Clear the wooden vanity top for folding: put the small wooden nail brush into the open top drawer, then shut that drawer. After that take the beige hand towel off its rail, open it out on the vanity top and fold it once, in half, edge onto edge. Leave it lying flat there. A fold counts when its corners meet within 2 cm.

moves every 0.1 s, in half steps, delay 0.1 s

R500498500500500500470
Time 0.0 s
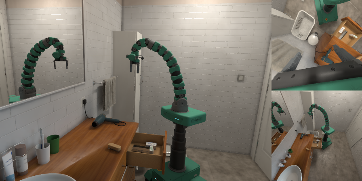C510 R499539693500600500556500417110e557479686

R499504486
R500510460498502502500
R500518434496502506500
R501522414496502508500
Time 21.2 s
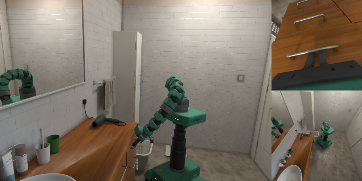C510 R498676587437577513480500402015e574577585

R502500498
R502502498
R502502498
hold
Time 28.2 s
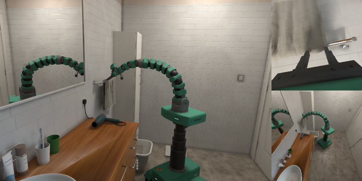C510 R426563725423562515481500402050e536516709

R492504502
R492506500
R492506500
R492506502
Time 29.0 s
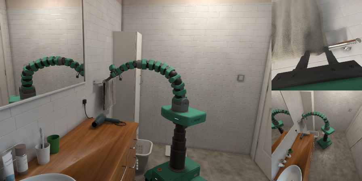C510 R422566726423562515481500402050e532519707

R492504502
R500498500
R502498500
hold
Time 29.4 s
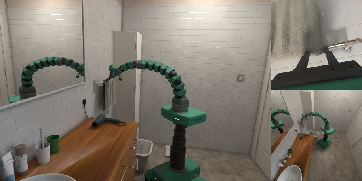C510 R422566726423562515481500402050e532519707

hold
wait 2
R500498502
R498498502
R498500502500500500490
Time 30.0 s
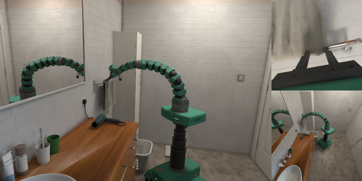C510 R422566726423562515481500402050e532519707

hold
R498500502
R496500500500500500497
hold
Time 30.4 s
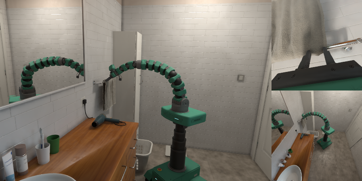C510 R422566726423562515481500402038e532519707

hold
R498502500500500500490
R496502500500500500490
R496502500500500500490
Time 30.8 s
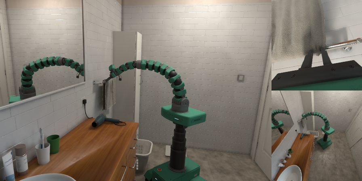C510 R422566726423562515481500402028e531519707

R498502500500500500490
R498502500500500500490
hold
R496502500500502500491
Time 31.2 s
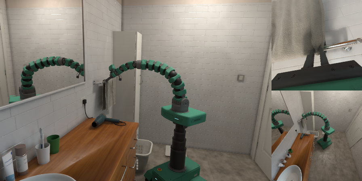C510 R422566726423562515481500402019e532519707

hold
R496502502500500500494
R498502502500500500495
hold
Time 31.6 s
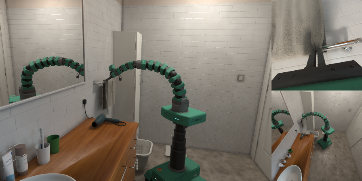C510 R422566726423561515480500402007e532519707

hold
R496502500
hold
hold
hold
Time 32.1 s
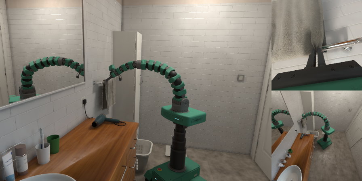C510 R422566726423561516480500402007e532519707

hold
hold
hold
hold
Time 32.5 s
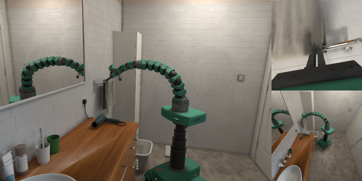C510 R422566726423561516480500402007e532519707

hold
hold
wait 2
R508482500500500502500
R516466499500498504500
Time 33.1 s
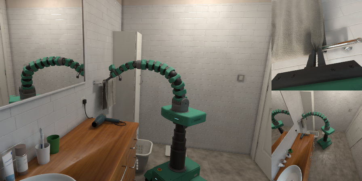C510 R422566726423561516480500402007e533518708

R522452501502498504500
R522452501502500504500
R524450497500500506500
R526444497500500506500
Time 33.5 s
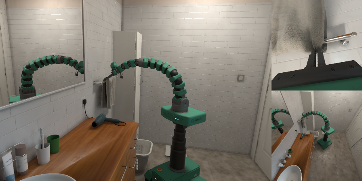C510 R427556726420558516480501402007e539512710

R528430498500500506500
R528420496500500506500
R530414496500500508500
R530412494500500508500
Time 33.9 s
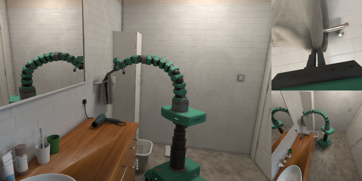C510 R432543725418555517480500402007e545506711

R530412494502502508500
R530412492502502508500
R532414494500500508500
R532412494500500508500
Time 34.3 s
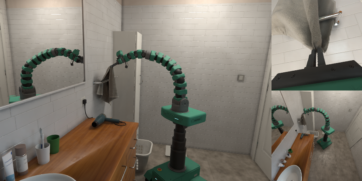C510 R439524724415550519479500402007e554497709

R529412488502502508500
R529416482502500506500
R531418474500500506500
R532418466500500504500
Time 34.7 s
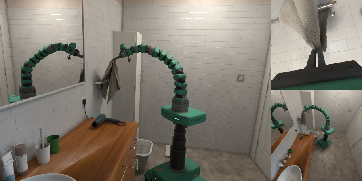C510 R446504721413545519479500402007e563488705

R532424458500498502500
R529430450
R531436444500498500500
R529438438500496500500
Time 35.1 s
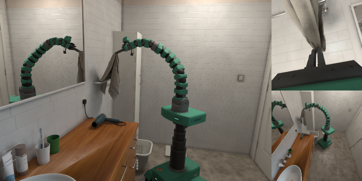C510 R453489711412544518480500402007e567480698

R528444434500496500500
R526448428500496498500
R522454423500494498500
R520458421500492498500
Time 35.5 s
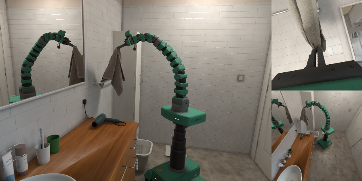C510 R459477696412545516483500402007e570475688

R516462419498490500500
R509472413500490500500
R501480412500488502500
R497484408498486502500
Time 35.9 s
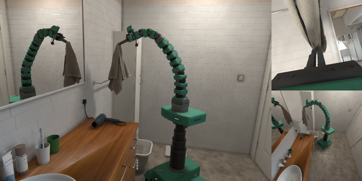C510 R462471680411545510488500401007e570473680

R493490410498486504500
R489496406500484506500
R485504413500482506500
R483508413498480506500
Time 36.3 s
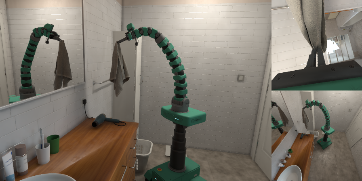C510 R460469657410543499501500400007e568473670

R479512415498482506500
R479512413498482506500
R477514413498480506500
R477516415498480506500
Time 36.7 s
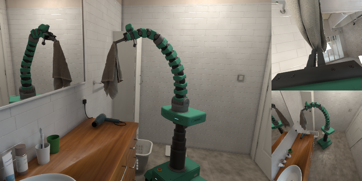C510 R455472638409539486514499401007e564476664

R477518413498480506500
R479516411498482508500
R481514415498482508500
R483514413496482508500
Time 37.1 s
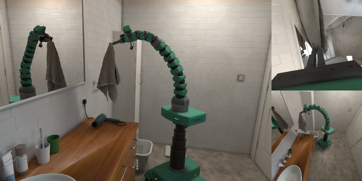C510 R450477618410535474528499404007e558480657

R481518415496484508500
R481520413499486510500
R481518415497486510500e470532464
R483518417496486508500
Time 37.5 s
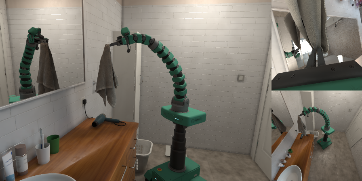C510 R446480599412529463538500408007e554482650

R474550391496482508500
R447614333498476504500
R425660304500472502500
R417684294498470502500
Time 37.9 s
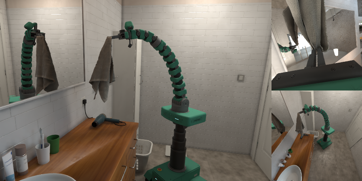C510 R450465596410518462539501408007e557481643

R413694294496470500500e386628402
R420678310492472502500
R455588372492482508500e451554439
R502504422493488512500e484540429
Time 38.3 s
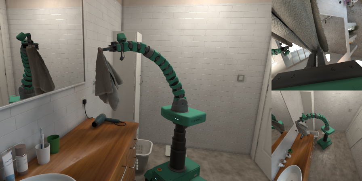C510 R436493564415517450551500414007e541500629

R496518418495488510500e484554427
R473574407498492506500
R463616414
hold
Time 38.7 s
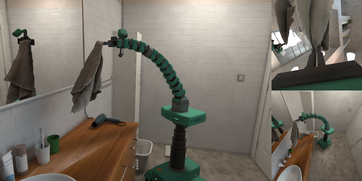C510 R440476557419503442558498418006e539497625

hold
hold
hold
R495548484
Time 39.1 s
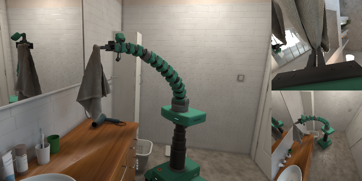C510 R436488549419505441559499419006e537506618

hold
R504492502500500500500
hold
R500496502
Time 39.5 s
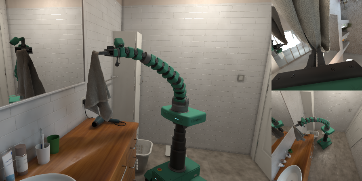C510 R436495547419507442558500419006e537509616

hold
hold
hold
hold
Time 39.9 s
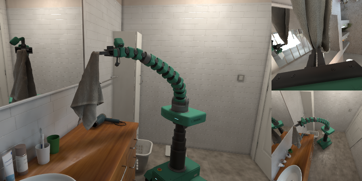C510 R435495547419508442558500419006e537509616

hold
hold
hold
hold
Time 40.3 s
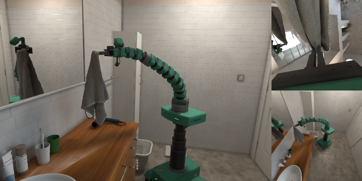C510 R435495547419508442558500419006e537509616

hold
hold
hold
hold
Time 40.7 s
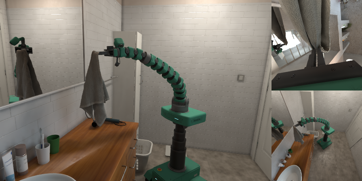C510 R435495547419508442558500419006e537509616

hold
hold
hold
hold
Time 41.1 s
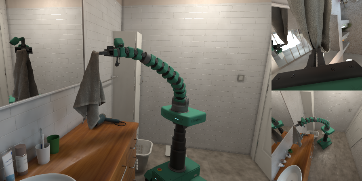C510 R435495547419508442558500419006e537509616

hold
hold
hold
hold
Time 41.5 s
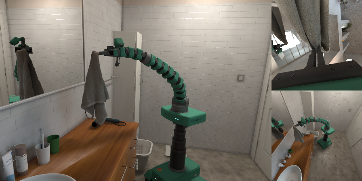C510 R435495547419508442558500419006e537509616

hold
hold
hold
hold
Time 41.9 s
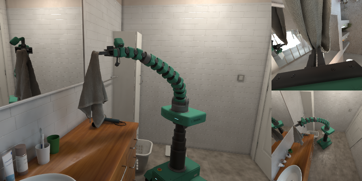C510 R435495547419508442558500419006e537509616

hold
hold
hold
hold
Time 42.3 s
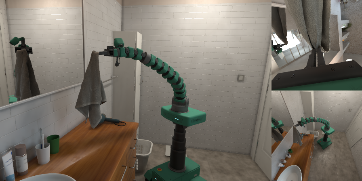C510 R435495547419508442558500419006e537509616

hold
hold
hold
hold
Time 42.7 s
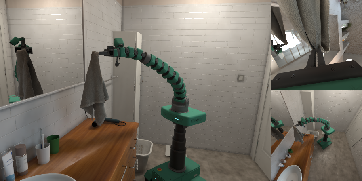C510 R435495547419508442558500419006e537509616

hold
hold
hold
hold
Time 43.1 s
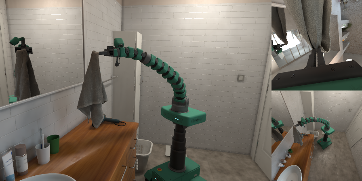C510 R435495547419508442558500419006e537509616

hold
hold
hold
hold
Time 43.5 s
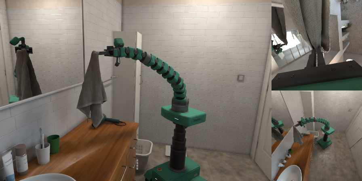C510 R435495547419508442558500419006e537509616

hold
hold
hold
hold
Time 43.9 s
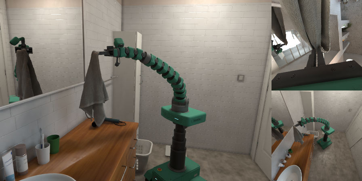C510 R435495547419508442558500419006e537509616

hold
hold
hold
hold
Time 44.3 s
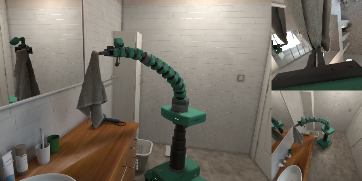C510 R435495547419508442558500419006e537509616

hold
hold
hold
hold
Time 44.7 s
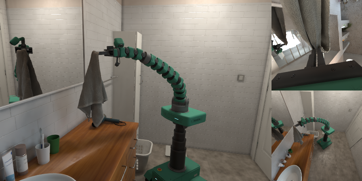C510 R435495547419508442558500419006e537509616

hold
hold
hold
hold
